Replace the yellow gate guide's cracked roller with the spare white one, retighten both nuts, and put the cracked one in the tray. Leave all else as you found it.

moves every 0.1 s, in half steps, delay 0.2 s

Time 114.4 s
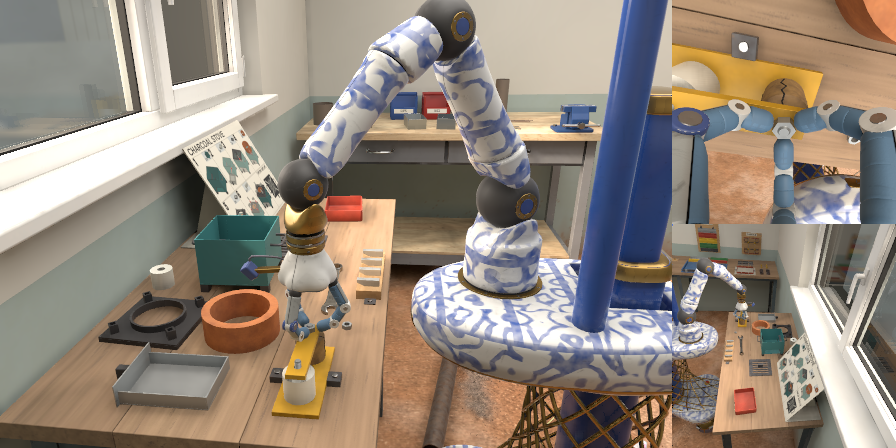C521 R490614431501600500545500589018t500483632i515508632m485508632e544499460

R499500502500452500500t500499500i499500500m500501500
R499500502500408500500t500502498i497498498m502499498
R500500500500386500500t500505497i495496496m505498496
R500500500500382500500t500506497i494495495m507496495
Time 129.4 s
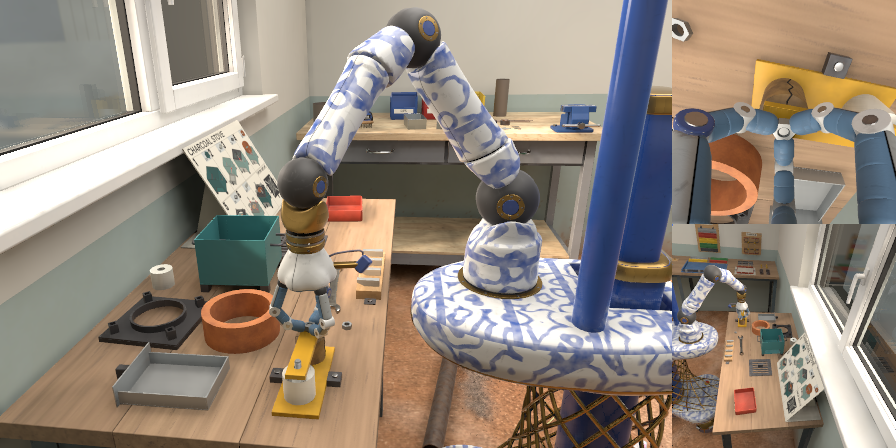C521 R490614431500600500466501406013t500486632i512507632m488507633e535503478

R500500500500380500500
R500500500500380500500
R502498501500382500500
R500498500500380500500
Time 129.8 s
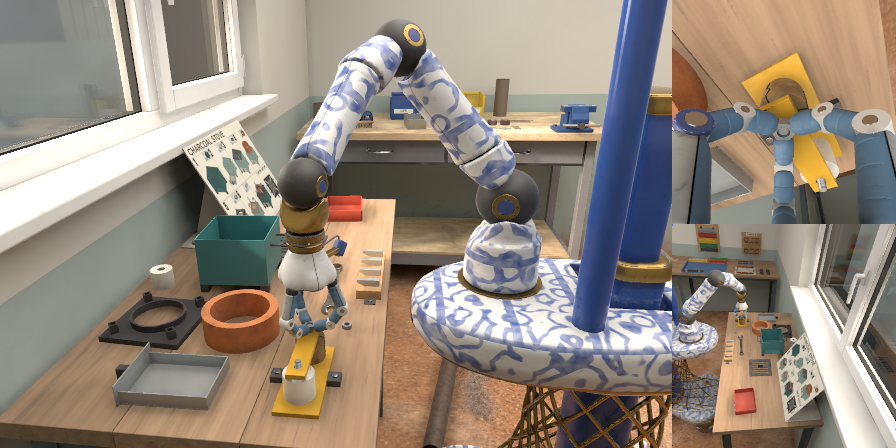C521 R490614430500600500552500414013t500485632i512507632m488507633e530507485

R500500500500380500500
R500500500500388500500e472534537
R500498500500430500500
R500498500500474500500
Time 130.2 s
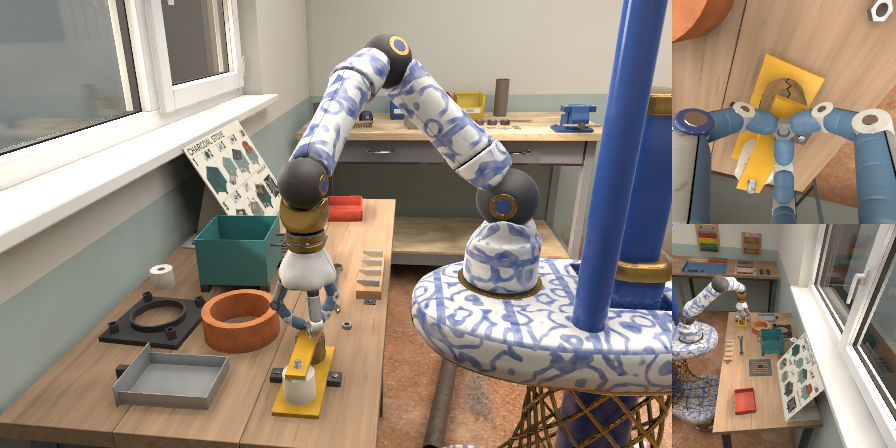C521 R490614430500600501599500485013t500485632i512507632m488507632e525512492

hold
Rt500504498i494495496m506497496
Rt500503499i496496497m505497497
hold
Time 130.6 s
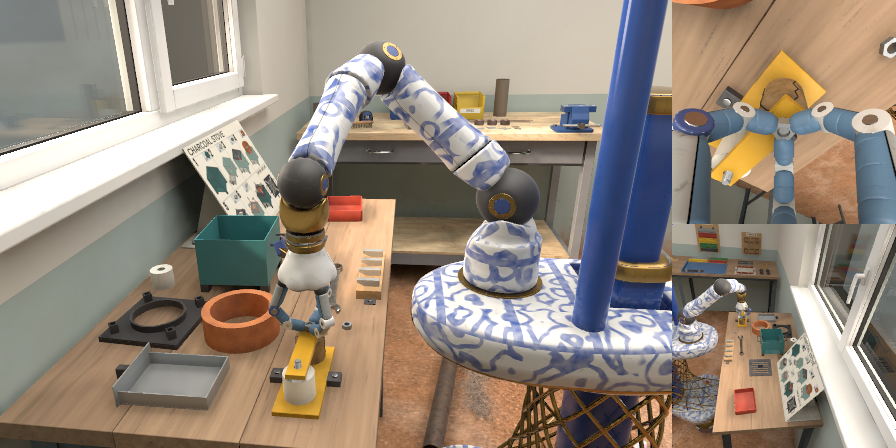C521 R490614430500600501600500506013t500485632i512507632m488507632e523515496

hold
Rt500503498
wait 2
R500498500t500502499i497498498m502499498
Rt500500501i499500500m501500500
Rt500499500i501500500m499500500
R500498500500508500500t500498500i502501500m499501500
R500500500500548500500t500497499i502501499m498501499
R500500500500592500500t500497499i502501499m497501499
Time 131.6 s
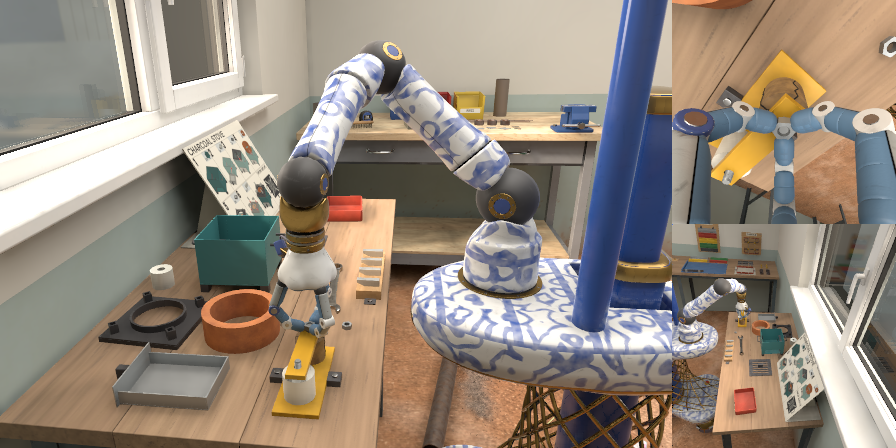C521 R490613430500600501600500506015t500484633i513507633m487508633e523515496

R502498501500614500500t500497500i503502500m497502500
R500498500500618500500
R500500500500618500500m498501500
R500500500500618500500e522480469
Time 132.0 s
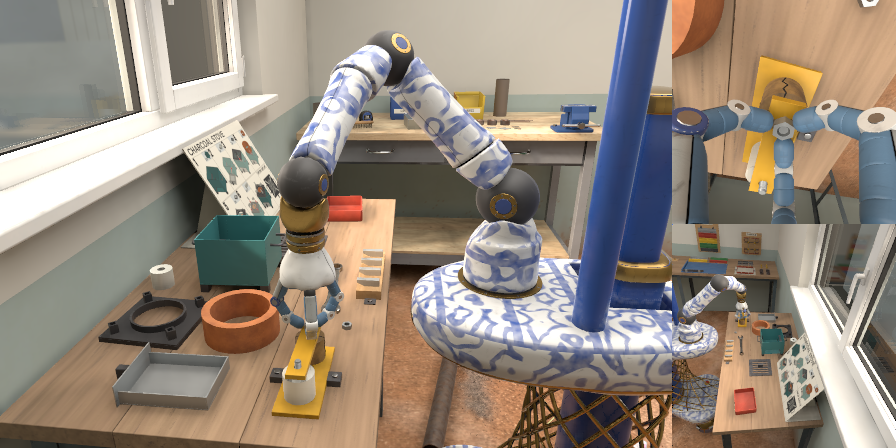C521 R490614430500600500588500452021t500481632i516508633m485509632e527510490

R500498500500618500500
R499498502500618500500
R500498500500618500500
R500500500500618500500
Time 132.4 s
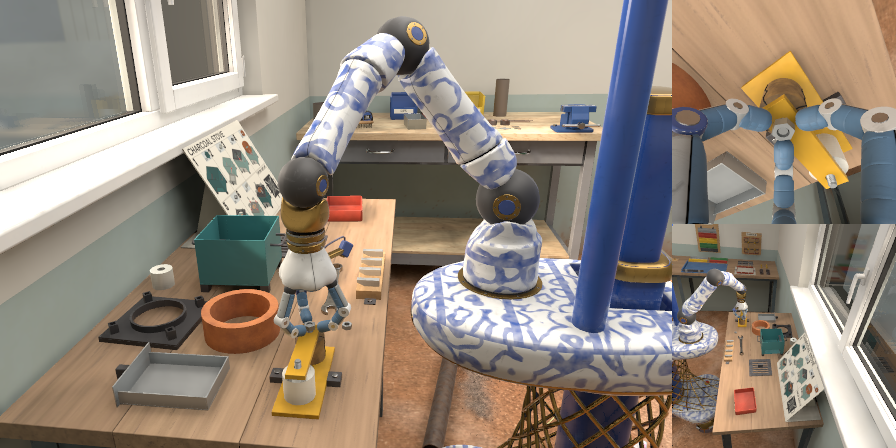C521 R490614430500600501519500402024t500480633i518510633m483510632e532505483

R500500500500618500500
R500500500500618500500
R500498500500618500500
R500498500500618500500
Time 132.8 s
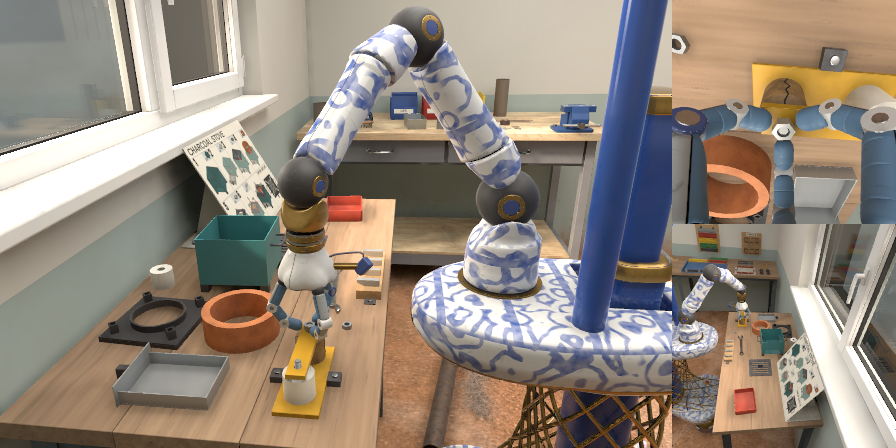C521 R490614430500600501437501422024t500480633i518510633m483510632e536502476

R500500500500618500500e512494481
R499500502500618500500
R499500502500618500500
R500498500499618502500
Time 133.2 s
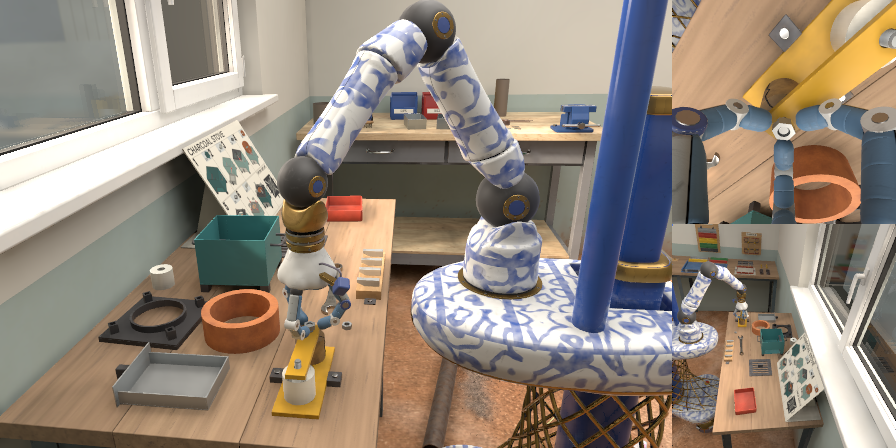C521 R490613430501600500400501498024t500480633i518510633m483510632e539500470

R500498500499616502500
R502500501500616500500
R502500501500618500500
R500500500500618500500
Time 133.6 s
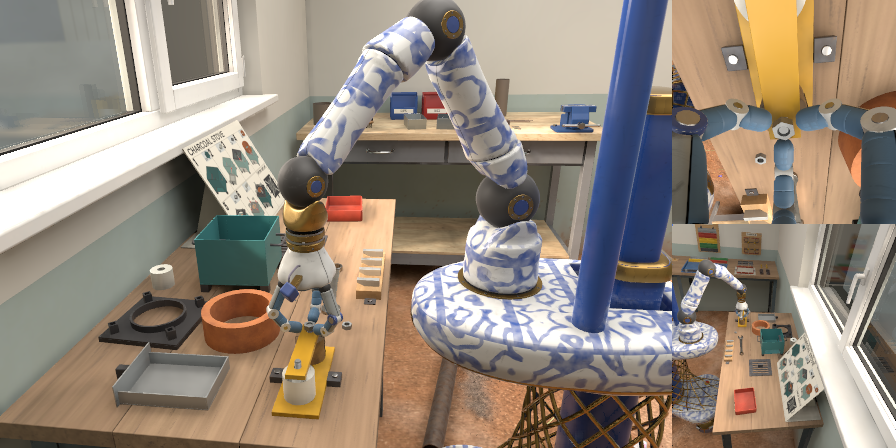C521 R490613431500600500443500582024t500480633i518510633m483510632e543499464

R500500500500618500500
R500500500500610500500
R500498500500570500500
hold
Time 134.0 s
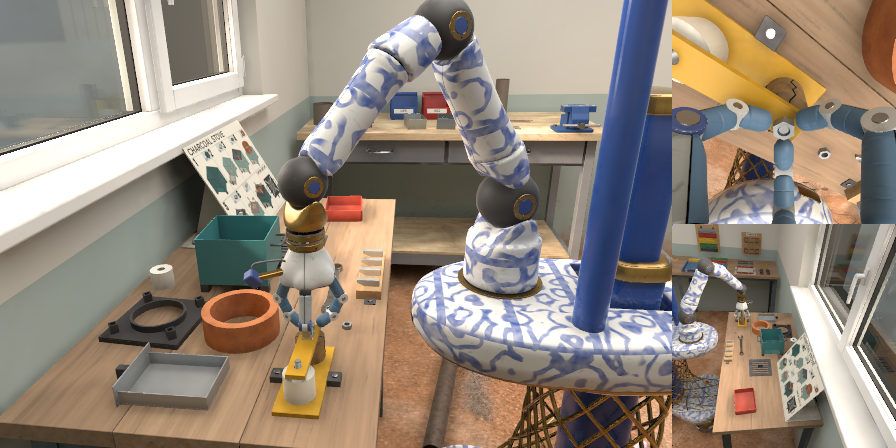C521 R490614431501600500525500597024t500480633i518510633m483510632e545499460

R500500500500504500500
hold
Rt500504499i497499499m502499500
R500500500500502500500t500506499i495498499m504498500
R500498500500506500500t500505500m504498500e496500505
